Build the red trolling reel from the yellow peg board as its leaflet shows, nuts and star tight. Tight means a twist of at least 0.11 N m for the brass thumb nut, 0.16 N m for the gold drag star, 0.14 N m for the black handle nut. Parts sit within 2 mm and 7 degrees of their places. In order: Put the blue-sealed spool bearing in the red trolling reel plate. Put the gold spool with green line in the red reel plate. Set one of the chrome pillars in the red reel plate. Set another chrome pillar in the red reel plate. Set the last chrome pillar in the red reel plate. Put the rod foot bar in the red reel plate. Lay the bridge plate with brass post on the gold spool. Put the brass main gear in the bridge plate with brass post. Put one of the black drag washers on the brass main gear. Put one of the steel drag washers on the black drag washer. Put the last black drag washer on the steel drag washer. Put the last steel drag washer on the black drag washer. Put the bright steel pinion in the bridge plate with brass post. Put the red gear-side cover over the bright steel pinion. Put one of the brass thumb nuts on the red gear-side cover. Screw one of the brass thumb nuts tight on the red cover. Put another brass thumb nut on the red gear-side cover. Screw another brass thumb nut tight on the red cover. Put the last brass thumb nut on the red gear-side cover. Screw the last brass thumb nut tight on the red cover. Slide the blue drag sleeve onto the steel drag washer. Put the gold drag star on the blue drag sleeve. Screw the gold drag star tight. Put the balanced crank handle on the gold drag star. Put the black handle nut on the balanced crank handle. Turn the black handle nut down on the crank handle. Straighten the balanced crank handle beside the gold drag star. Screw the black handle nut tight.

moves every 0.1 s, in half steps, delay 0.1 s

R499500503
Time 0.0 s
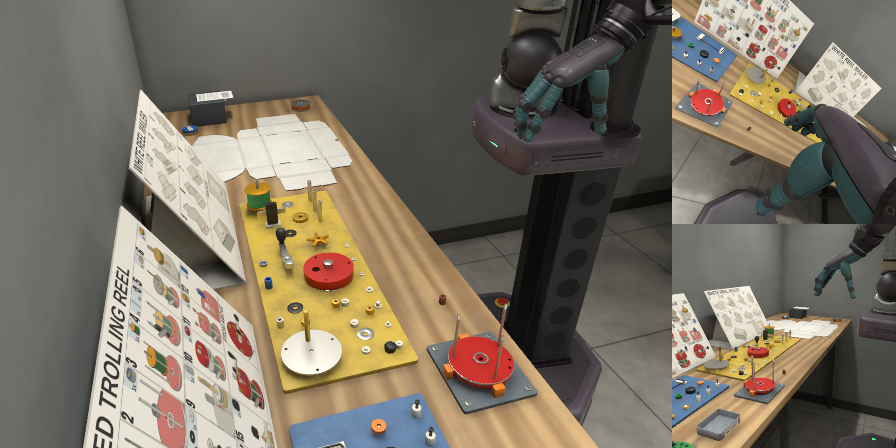C531 R584576439500600500401500487096t515488623i521606624m504606625r487607622l472604602e600487525

hold
R495502503502500499500
R488506507502498496500
R477512512505498492500
R465518516507498489500
R454524521511498487500
R445528526511496484500
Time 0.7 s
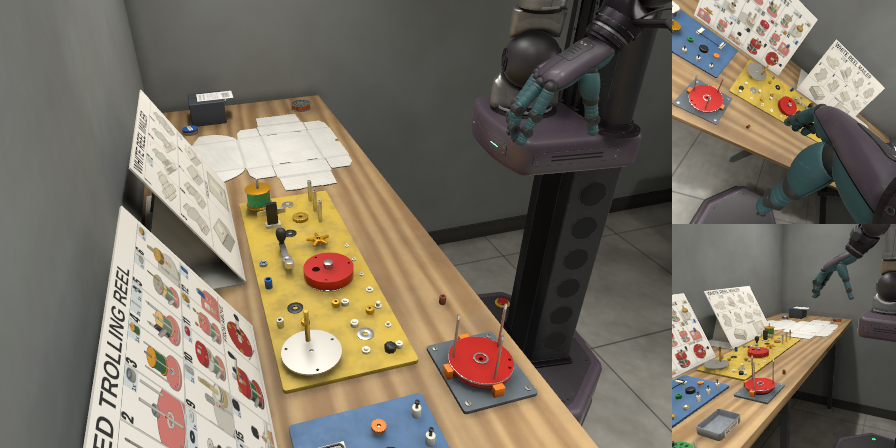C531 R581578440503600503401504486096t515488623i521606624m504606625r487607622l472604602e600487526

R437530531510494482500
R428532536508494479500
R421532543506494478500
R415534549503494477500
R411532553499492479500
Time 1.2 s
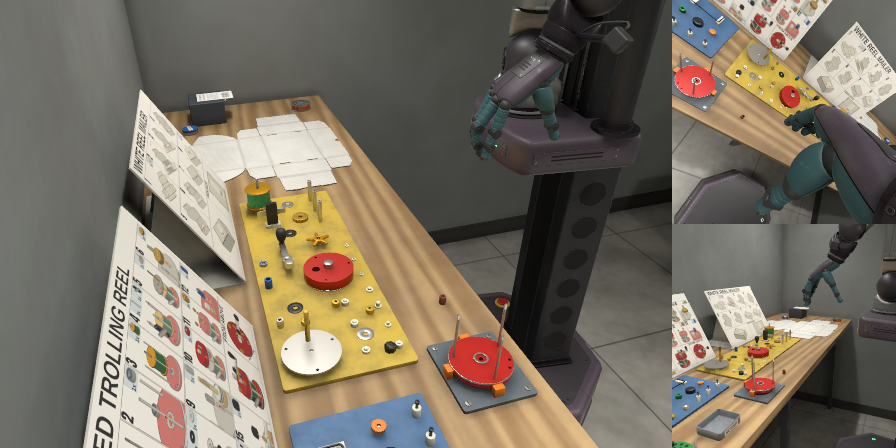C531 R568584447517598510403518483096t515488623i521606624m504606625r487607622l472604602e599487526

R408530560496492481500
R404528565491494485500
R399526572487494489500
R397522580485496495500
R396520588484498500500
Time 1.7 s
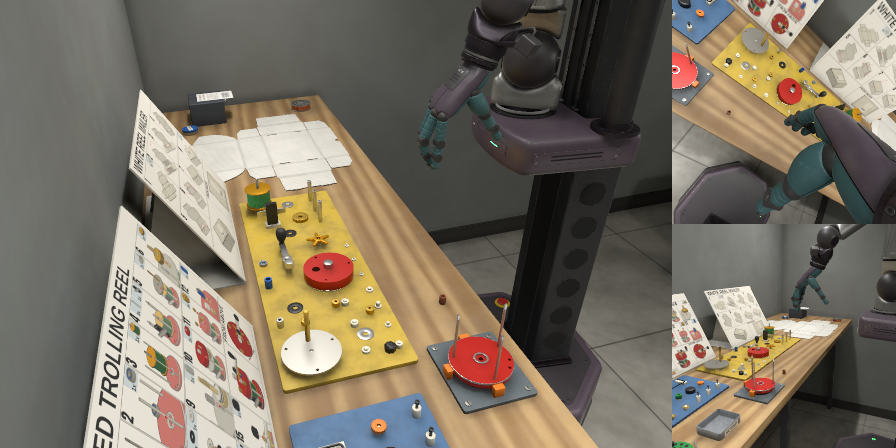C531 R550591458529595508407530477096t515488623i521606624m504606625r487607622l472604602e599487528

R398516594484500505500
R400512602486502511500
R402508610489502516500
R411506616491504520500
R418506619494506522500
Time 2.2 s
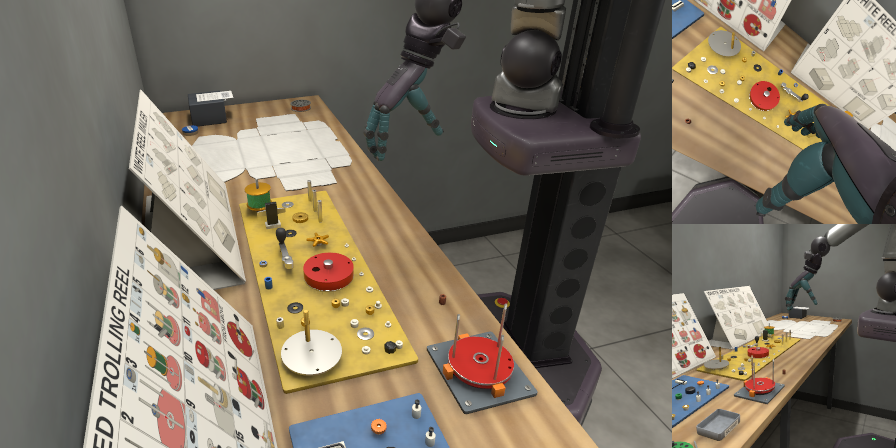C531 R528594477526596498407525474096t515488623i521606624m504606625r487607622l472604602e599486530

R428504620498510524500
R438504619503510524500
R449502614506512522500
R459500606507510519500
R468500594508510516500
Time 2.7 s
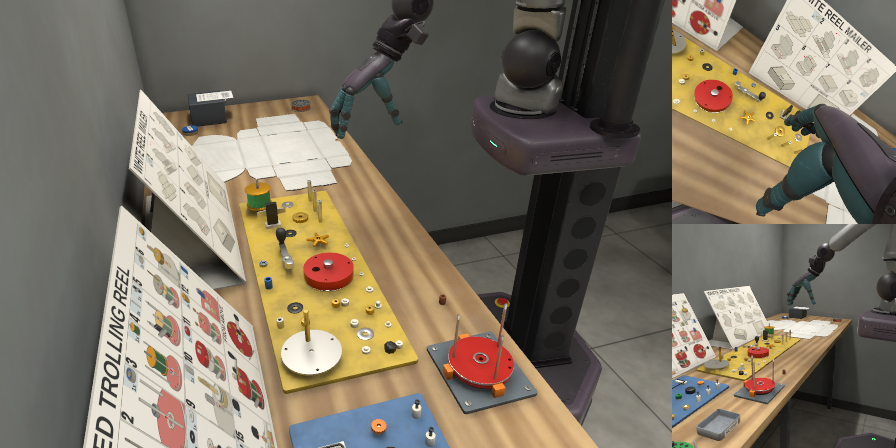C531 R513595501511599495403509479096t515488623i521606624m504606625r487607622l472604602e600486531

R476500580507508515500
R482500564506508510500
R490500546504506507500
R496498528
hold
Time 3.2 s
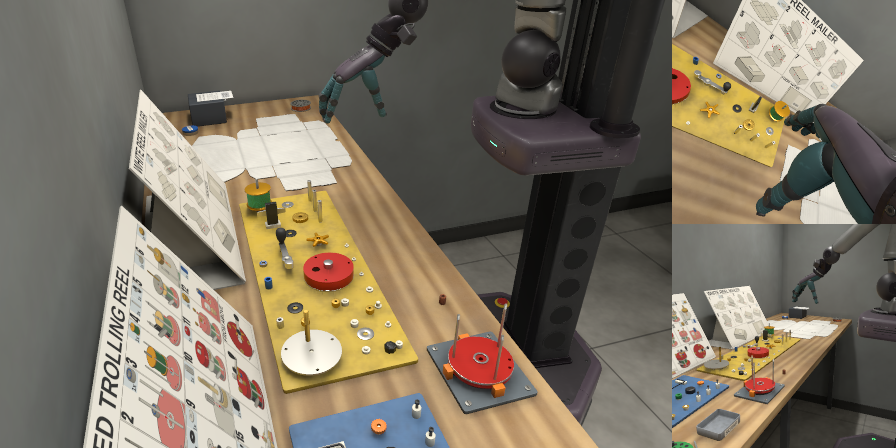C531 R507595516501600499401501486096t515488623i521606624m504606625r487607622l472604602e600486532

R499500505501500502500
R499500503
hold
hold
hold
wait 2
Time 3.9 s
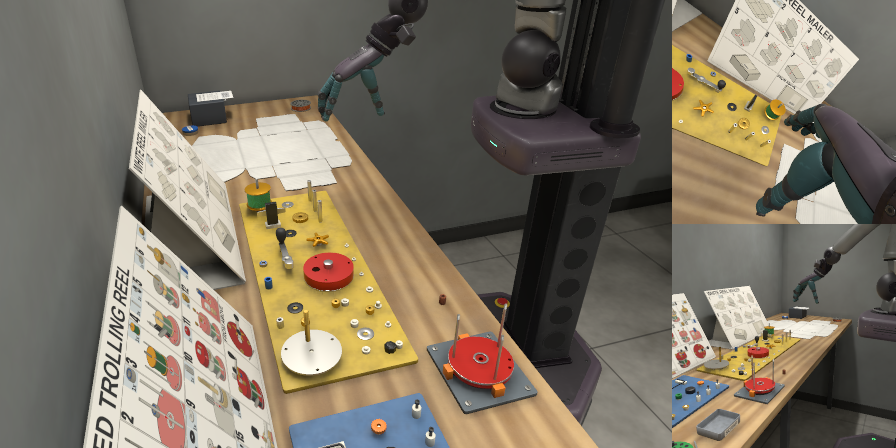C531 R506595518500600500401500486096t515488623i521606624m504606625r487607622l472604602e600486532

R503498501
hold
hold
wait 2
B500506500
B499516500
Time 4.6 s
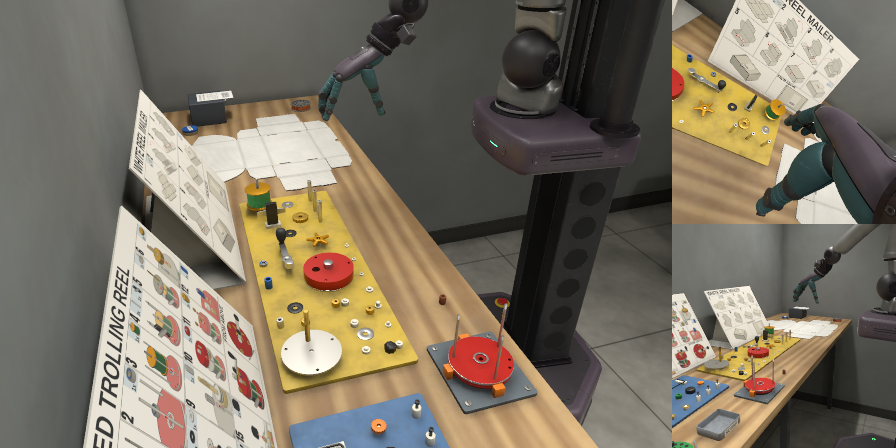C531 R507595518500600500401500486096t515488623i521606624m504606625r487607622l472604602e601486532

B499530500
B498542501
B498552501
B498559501
B498564501
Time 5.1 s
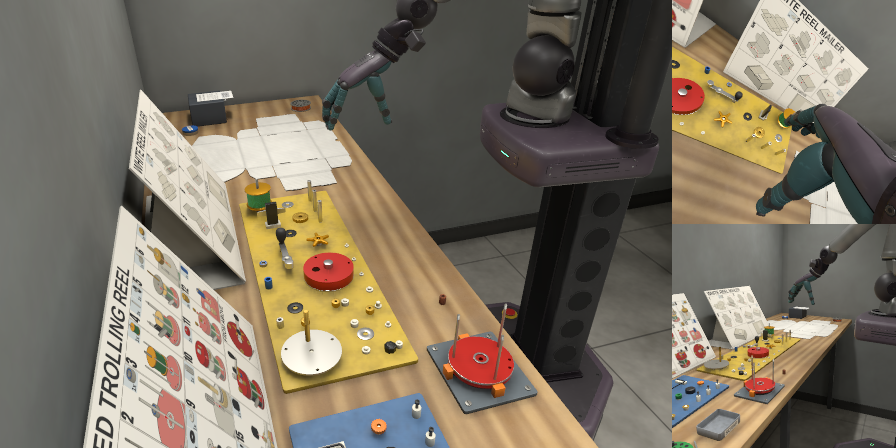C531 R510595502500600500401500486096t515488623i521606624m504606625r487607622l472604602e603486516

B497567501
B497566501
B498563501
B498558501
B498550501
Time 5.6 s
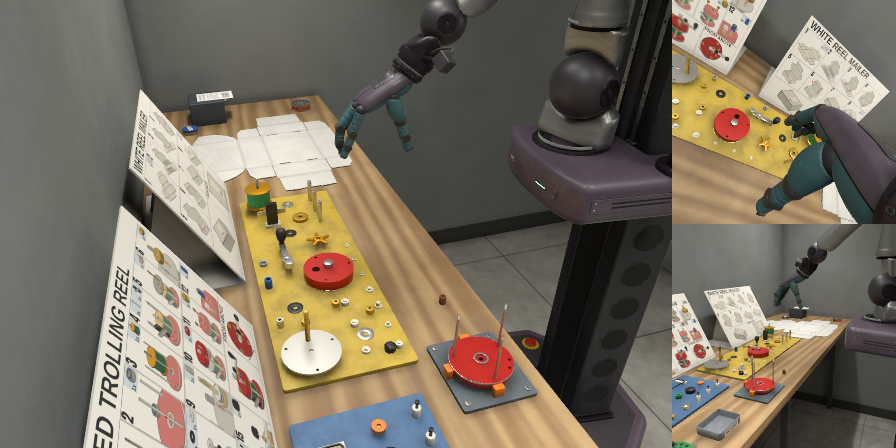C531 R516595468500600500401500486096t515488623i521606624m504606625r487607622l472604602e609486482

B498540501
B499527501
B500515500
hold
hold
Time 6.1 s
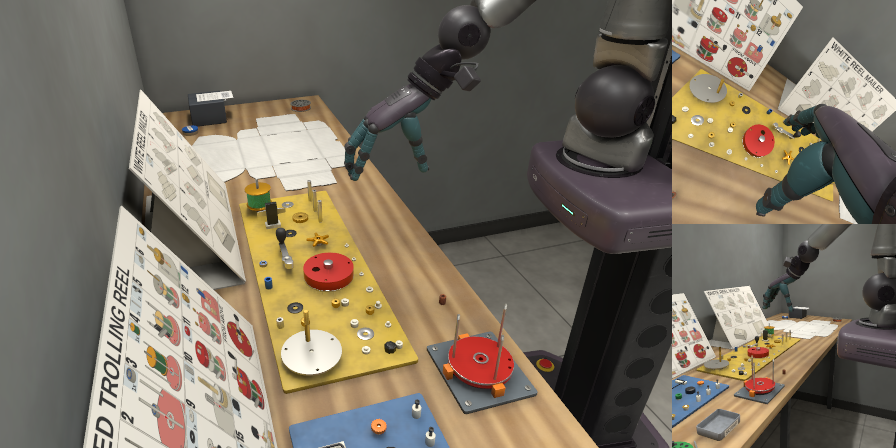C531 R519595449500600500401500485096t515488623i521606624m504606625r487607622l472604602e613486464

hold
hold
hold
hold
hold
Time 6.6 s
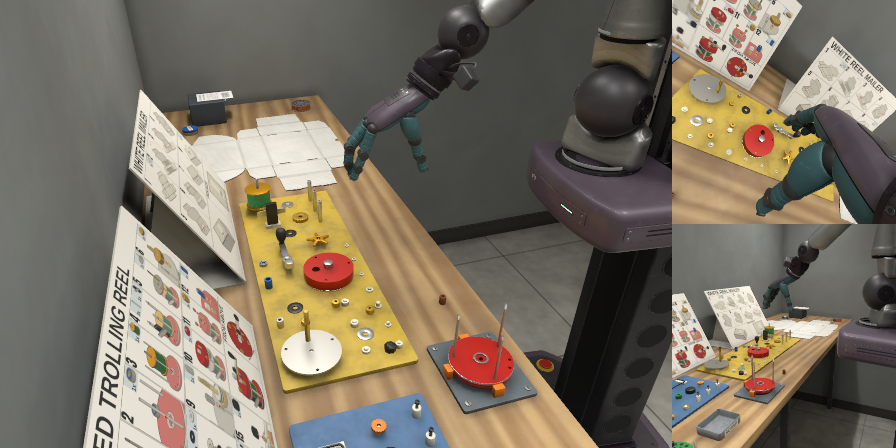C531 R519595449500600500401500485096t515488623i521606624m504606625r487607622l472604602e613486464

hold
R501496502
R501490502e500490500
R501478502e500478500
R501464502e499462498
R501450502e500452500
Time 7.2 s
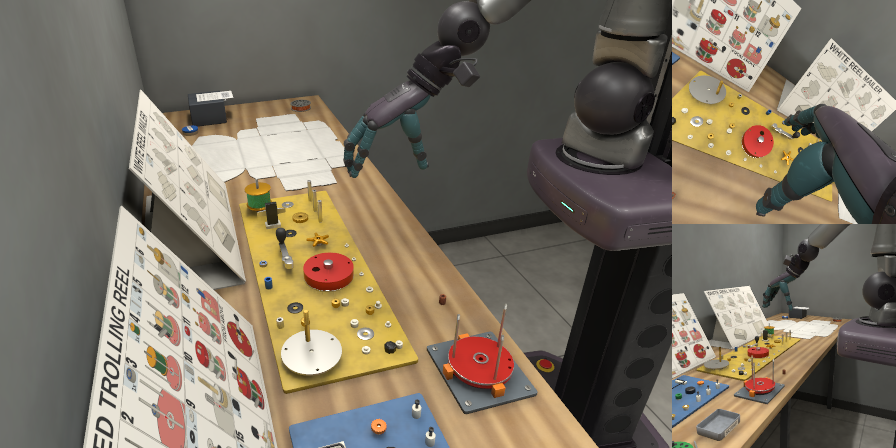C531 R519593449500600500401500485096t515488623i521606624m504606625r487607622l472604602e613485464

R501438502e505446504
R501434502e508444505
R502434499e508444505
R503440501e504444502
R503442501e501444502
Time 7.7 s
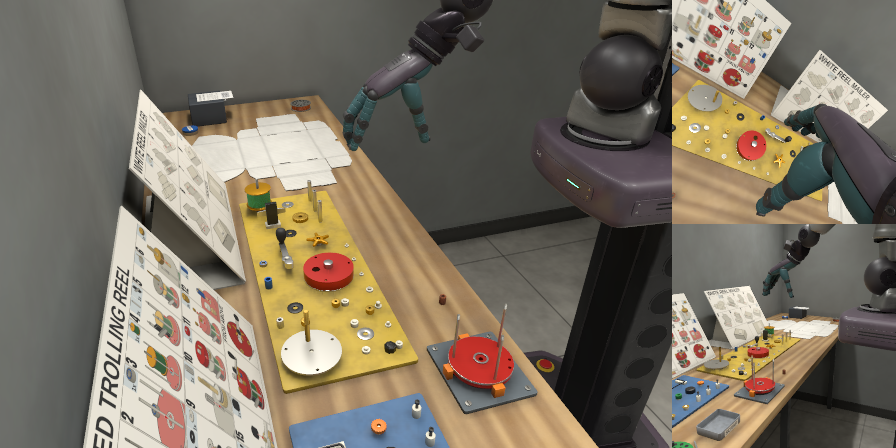C531 R519581449500600500401500485096t515488623i521606624m504606625r487607622l472604602e614475464

R501444502e500444500
R501444502e500444500
R501446502e499444498
R501446502e499444498
R501444502e500444500
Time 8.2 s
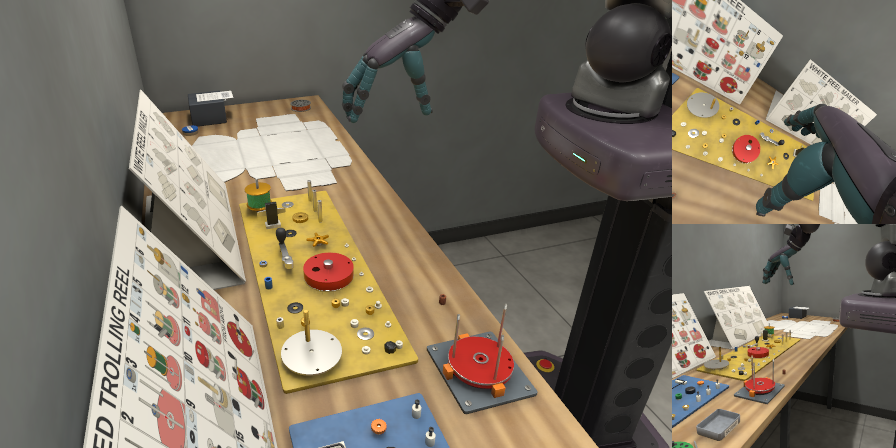C531 R519569449500600500401500485096t515488623i521606624m504606625r487607622l472604602e614463464

R501444502e500444500
R501444502e500444500
R501444502e500444500
R501444502e500444500
R503446501e499444498
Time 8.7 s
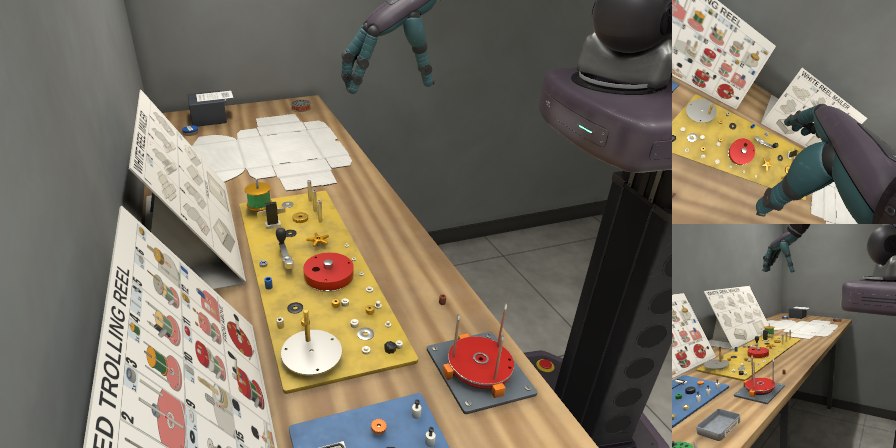C531 R519558449500600500401500485096t515488623i521606624m504606625r487607622l472604602e614452464

R501444502e499444498
R501446502e499444498
R501450502e495446496
R501462502e490450495
R501474502e492464495
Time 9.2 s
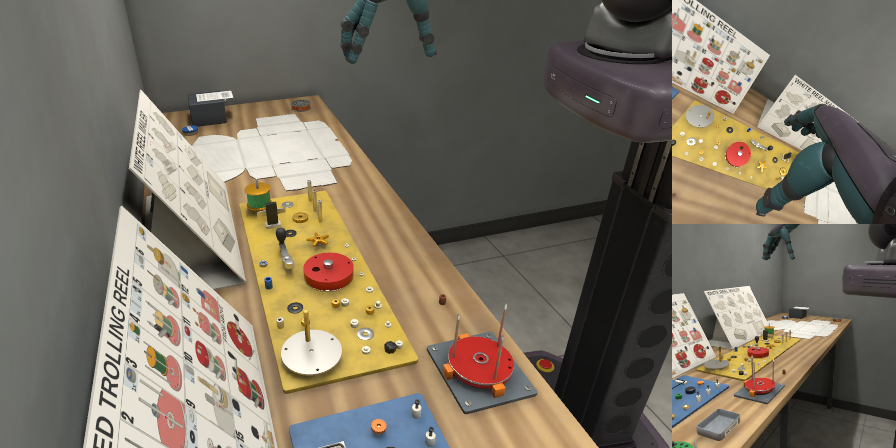C531 R519547449500600500401500485096t515488623i521606624m504606625r487607622l472604602e614440464

hold
hold
hold
hold
Ri499500500m500495500r500499500
Ri497500500m500471496r500482501l500495503
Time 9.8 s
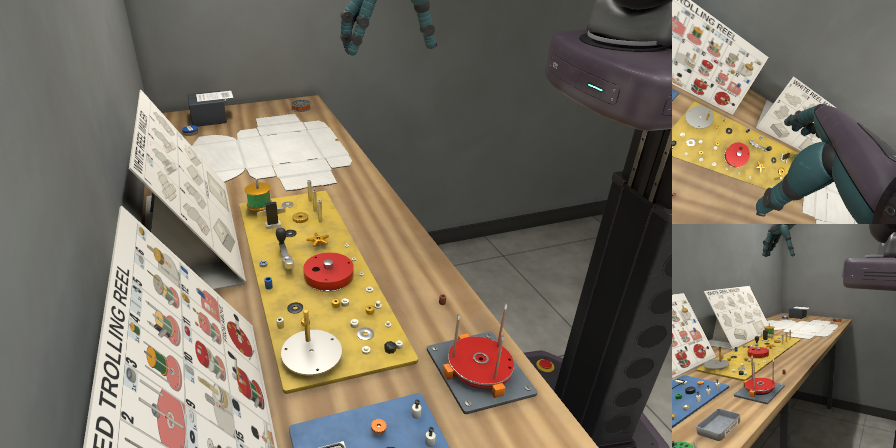C531 R519544449500600500401500485096t515488623i521606624m504606625r487607622l472604602e613436463

Ri495500500m501447477r501452490l503467506
Rm502448460r502438461l507440489
Ri497500500m502470456r502457450l507444460
Rm501490472r501484462l502472455
Rm500499489r501498481
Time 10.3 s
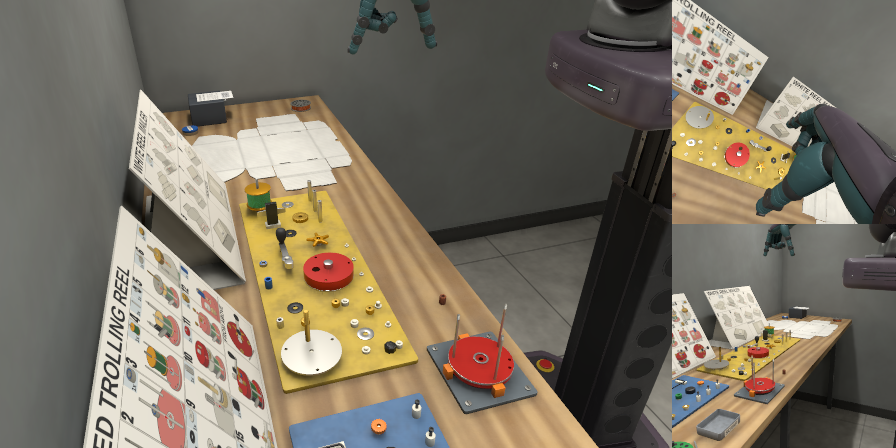C531 R519544449500600500401500485072t515488623i516605624m506545581r489540579l478538579e613436463

Rm500499497l501500492
R501500502t500504501i500493501r500500495l501500496
R495502503500506500500t500512501i500484500
R485506507497516499500t500514501i500485497
R467530508497530499500t500512498i500487489l500500499
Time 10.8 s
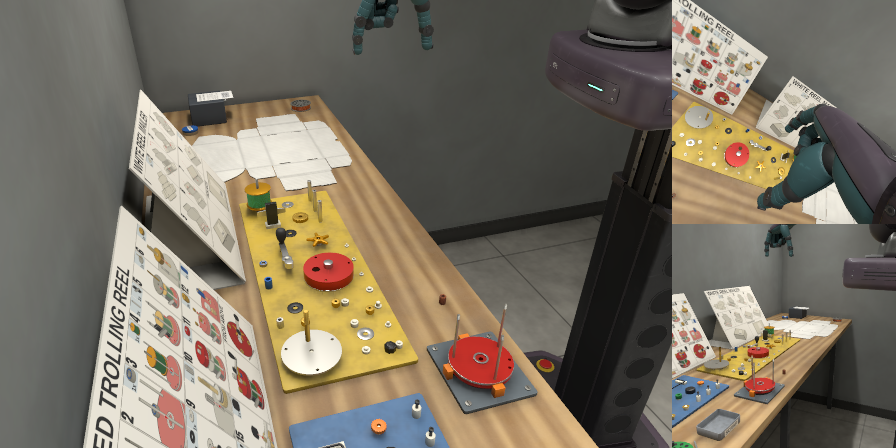C531 R518545449500600500401500487057t515496624i515592625m506543575r490540566l479539560e612436463

R452562513496544500500t500510493i501487484
R438592514496556500500t500512485i501489487
R430606516496562500500t500510485i501490494
R428610515496566500500t501511489i501491498
R427610518495566503500t501511495i500495499
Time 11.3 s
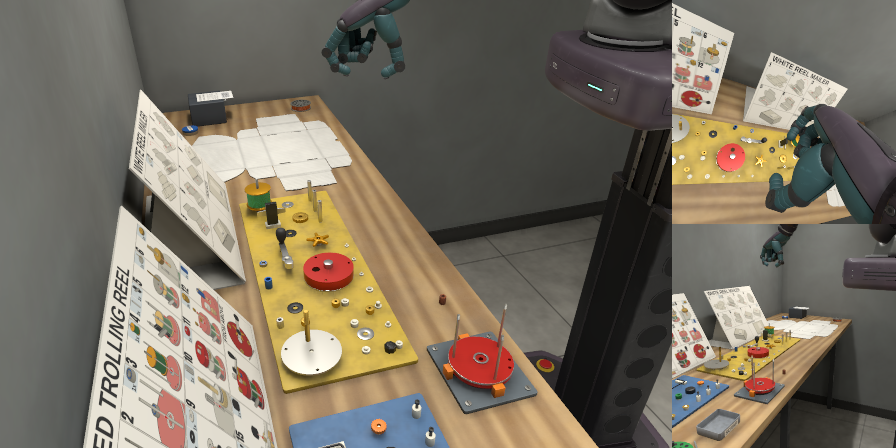C531 R507560451501600497402501521028t516515609i516573608m506543575r490540566l478539560e594439448

R430610519495568503500t501510499i500495500
R430612519496568505500t500502499i500497500
R430612519496568505500t500499500
R431614518496566505500t501500500i500499500
R431614518496566505500t501503500e425660405
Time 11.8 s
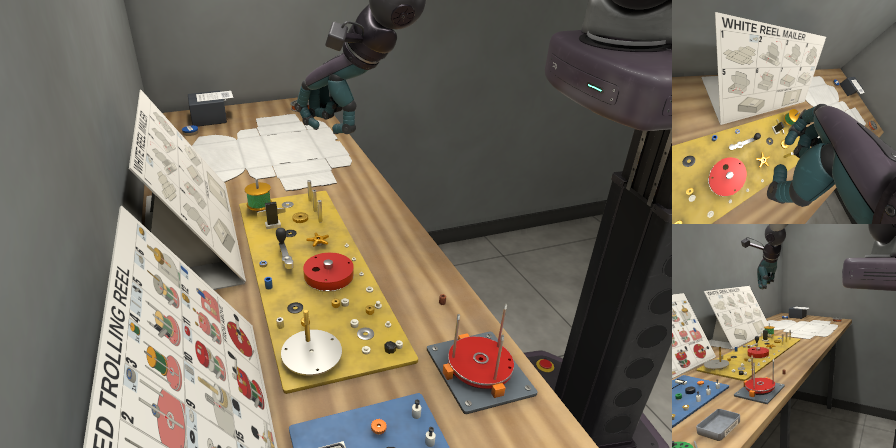C531 R492583454497600494423501564017t517523606i517567608m506543574r490540566l478539560e570461418

R431614518496566505500t500501500i500499500e433670419
R431612518496566505500t500504498i501495498m500500498r500500499l501500498e440676435
R430612516496566505500t500501500i500499500m500501500r500500501l501500500e446680456
R430612516496566505500t500502500i500501500r500500501
R430614516497566507500t500500501m500500501l500500501
